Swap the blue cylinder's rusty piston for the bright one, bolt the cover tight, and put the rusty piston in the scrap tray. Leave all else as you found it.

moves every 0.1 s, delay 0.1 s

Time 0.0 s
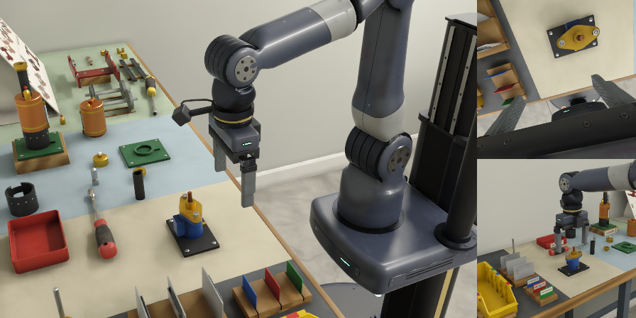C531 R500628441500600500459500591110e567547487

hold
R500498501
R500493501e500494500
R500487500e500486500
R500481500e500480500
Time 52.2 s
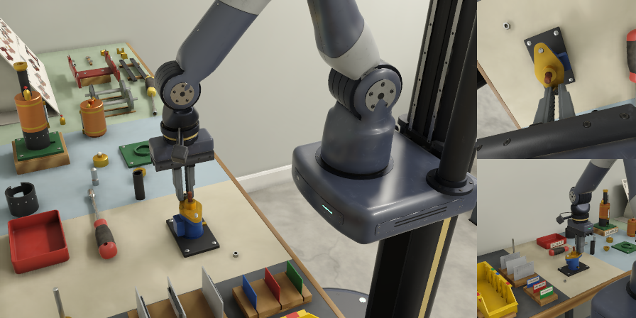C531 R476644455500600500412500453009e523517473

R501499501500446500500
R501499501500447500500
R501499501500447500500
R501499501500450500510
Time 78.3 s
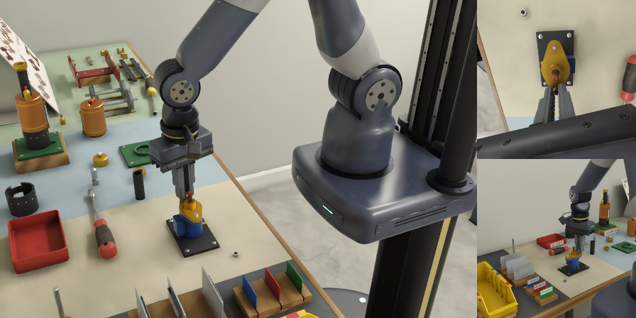C531 R476643455500600500429500430009e523517473

R501500501500446500500
R501500501499446500500
R500500501500450499510
R500500501500470499507
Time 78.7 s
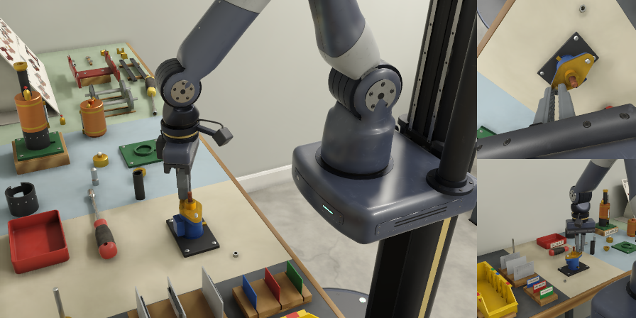C531 R476643456500600500500500400009e524517473

R500500501500488500500
hold
R501499500500504500500
R500499500500523500500
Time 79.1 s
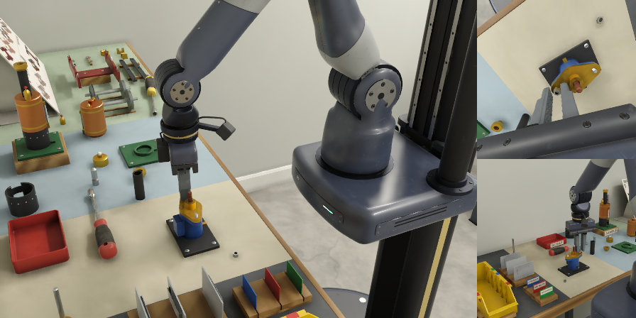C531 R476643456500600500519500402016e523517473

R500499500500542500500
R500500501500551500500
R500500501500553501500
R501500500500554500500
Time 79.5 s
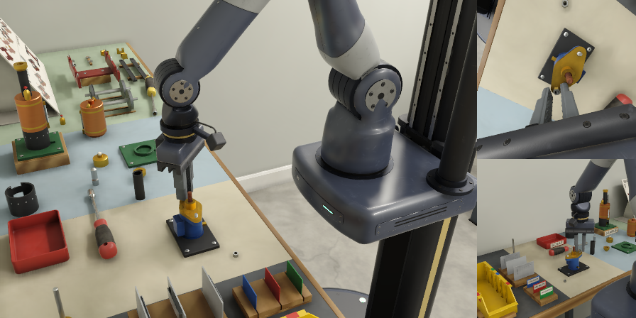C531 R476643456500600500459500409016e523517473

R501499500500554500500
R500499501501554500500
R500499501501554500500
R500500500500555500500
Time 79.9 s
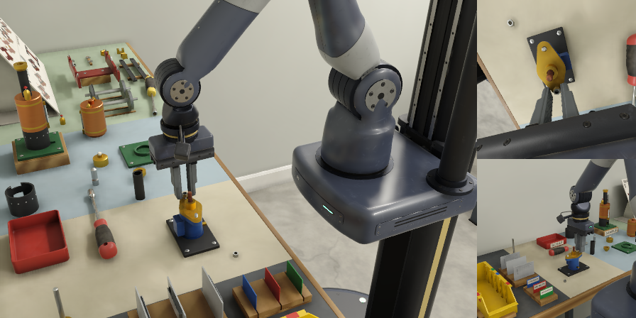C531 R476643456500600500406500467016e523517473

R501500500500554500500
R501500501500553500500
R500499501500553500500
R500499500500554500500
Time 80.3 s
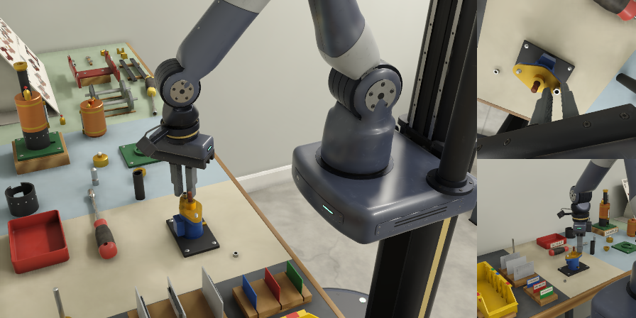C531 R476643456500600500411500545016e523517473

R500500500501554500500
R501500501501553500500
R501500501500554500500
R500499500500554500500
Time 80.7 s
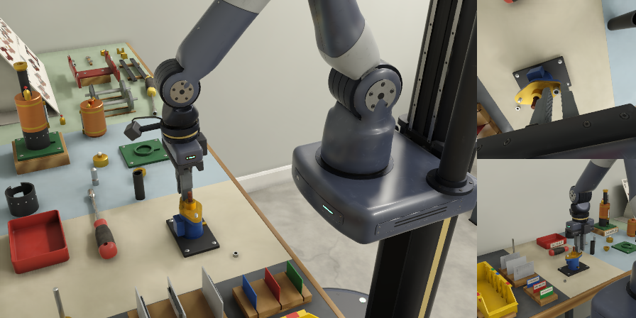C531 R476643456500600500471500596016e523517473

R500499500500554500500
R500500501500554500500
R501500501500553500500
R500500500501553500500
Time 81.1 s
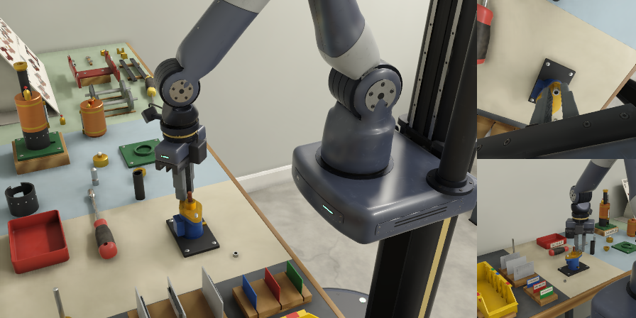C531 R476643456500600500549500587016e523517473

R500499500501554500500
R500499501500554501500
R501500501500554501500
R501500501500554500500
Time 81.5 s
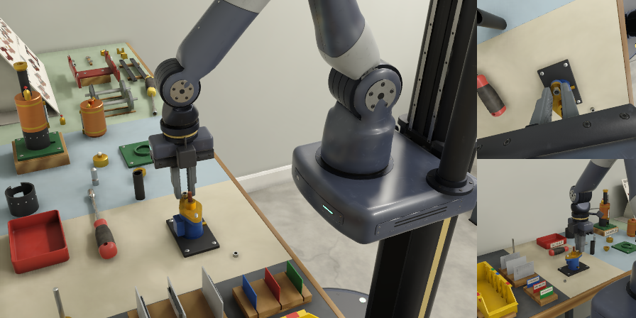C531 R476643456500600500597500525016e523517473

R500500500500551500500
R500499500500532500500
hold
hold
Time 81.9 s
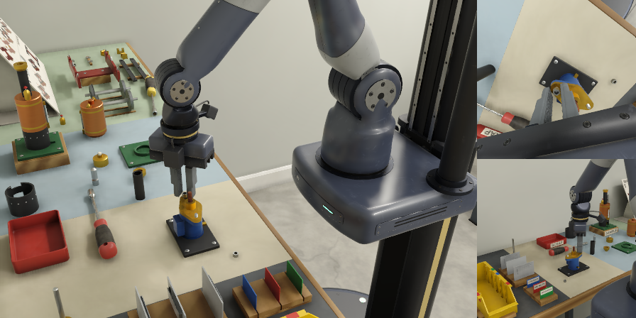C531 R476643456500600500595500467016e523517473

R500500501500500500484
hold
hold
hold
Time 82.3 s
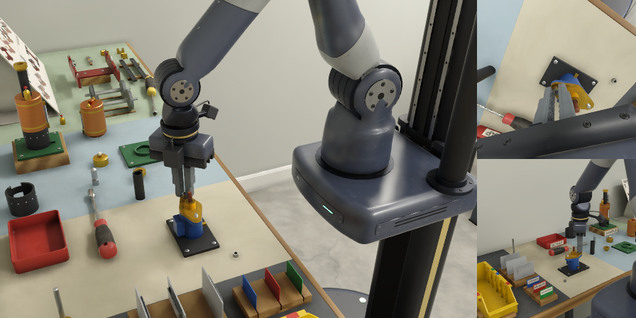C531 R476643456500600500594500467010e523517473

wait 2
R501499500500477500500
R501499500500455500500
R501499500500447500500
R501499500499446500500
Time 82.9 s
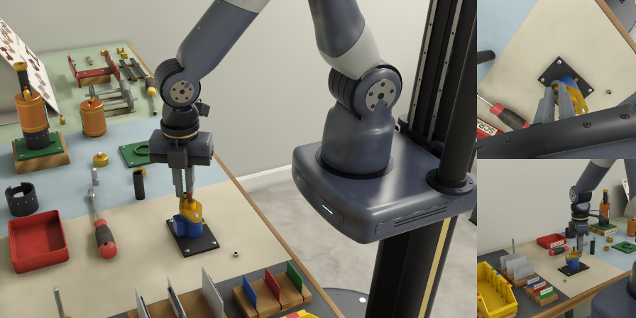C531 R476643456500600500600500499009e523517473

R501499500499446500500
R501499501500446500500
R501499501500445500500
R501499501500446499500
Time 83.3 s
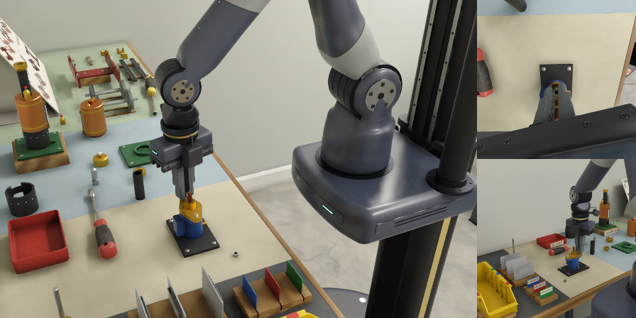C531 R476643456499600500569500572009e524517473

R501499501500447499500
R501499501500446499500
R501499501500446500500
R501499501500445500500
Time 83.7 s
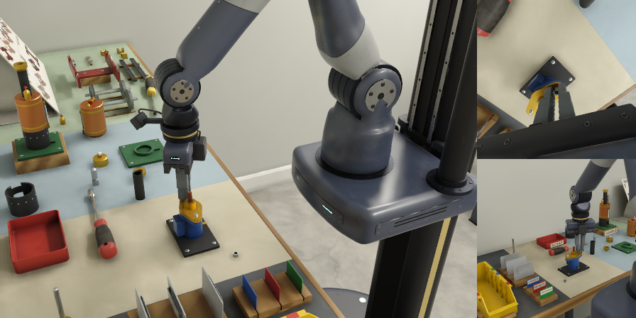C531 R476643455500600500496500600009e523517473

R501499501500446499500
R501499501500446499500
R501499501499446500500
R501499501499445500500
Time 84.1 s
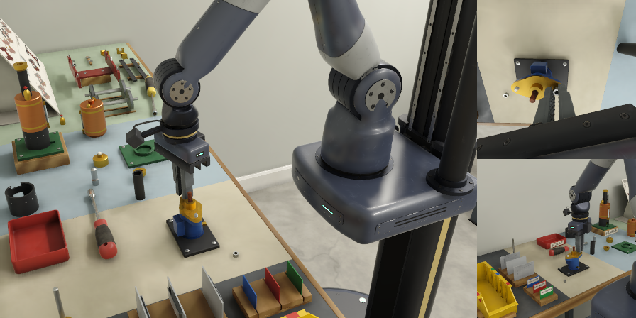C531 R476643455500600500425500566009e523517473

R501499501500446500500
R501499501500447500500
R501499501500447500500
R501499501500445500500
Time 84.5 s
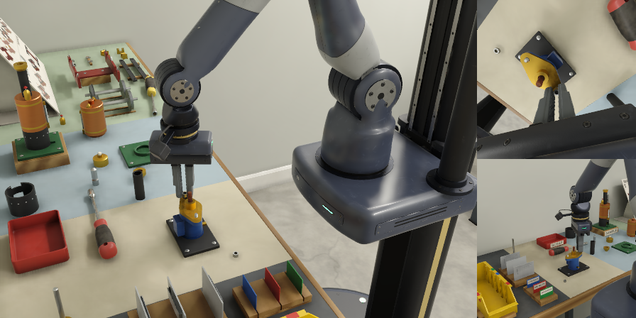C531 R476643455500600500400500492009e524517473

R501499501500446500500
R501499501500446500500
R500499501500446500500
R500499501500450500500
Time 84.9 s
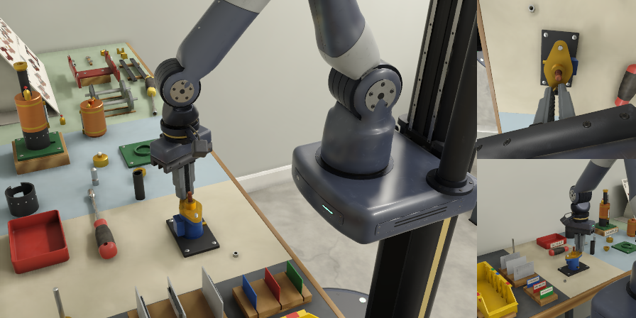C531 R476643455500600500438500421009e524517473

R500498501500468500500
R501497501500488500500
hold
hold
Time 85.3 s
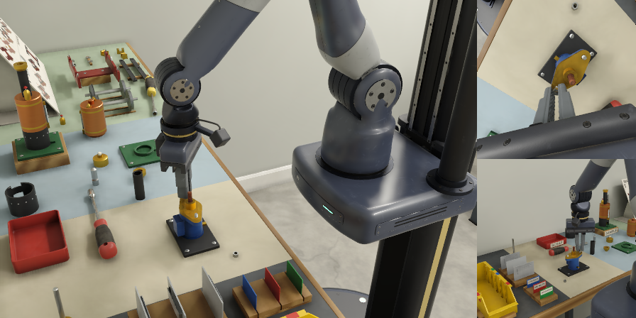C531 R476643456500600500482500402009e524517473

R500499500
hold
hold
R500496501
R501492502500504500500
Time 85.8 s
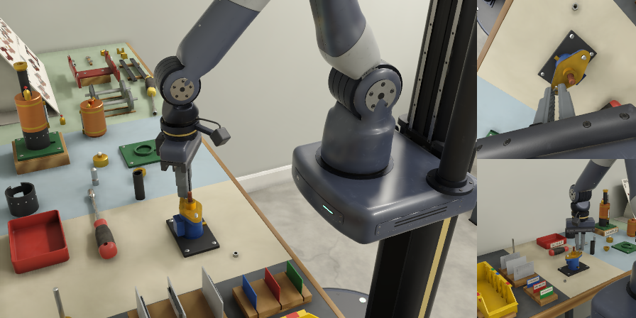C531 R476642456500600500482500402009e524517473

R502485505500523500500
R504481510500542500500
R507485518500551500500
R509493524500553500500
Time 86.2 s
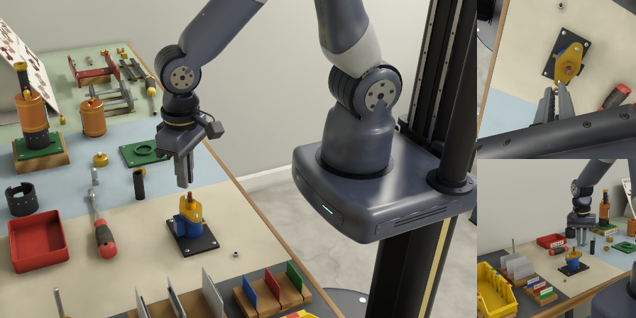C531 R476637458500600500451500413009e529514476

R510500526500552500500
R510504525501553500500
R509510522501553500500
R507517519500554500500
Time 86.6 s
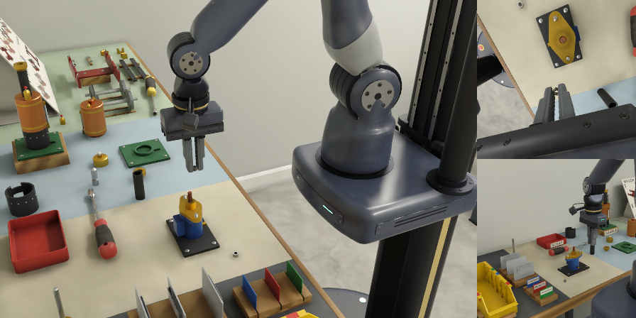C531 R480636468500600500404500473009e533512481

R505522513500553500500
R503525508501553500500
R501526504501552500500
R501527501500550500500
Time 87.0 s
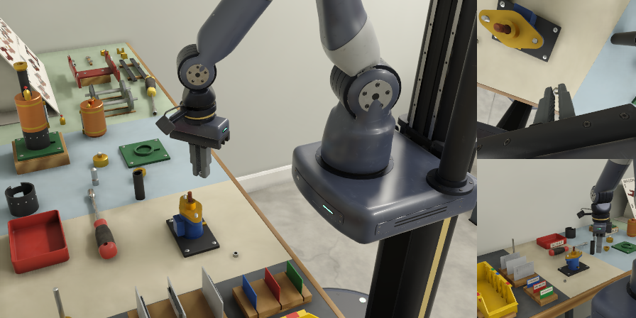C531 R482645474500600500414500551009e527515482

R501528500500538500500
R500528500500525500500
R500523500500512500500
R500516500
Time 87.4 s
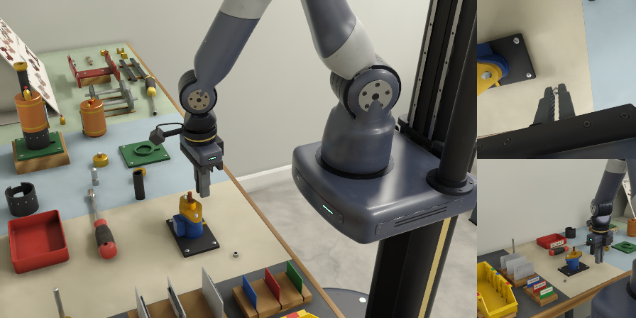C531 R483657474501600500456500590009e515521480

R500508500500500501500
hold
R501499501
hold
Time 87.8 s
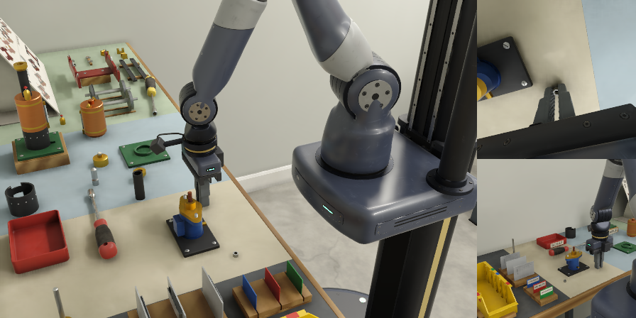C531 R482662474500600500459500591009e511524479

R501500501500500500510
R500500500500500500509
hold
hold
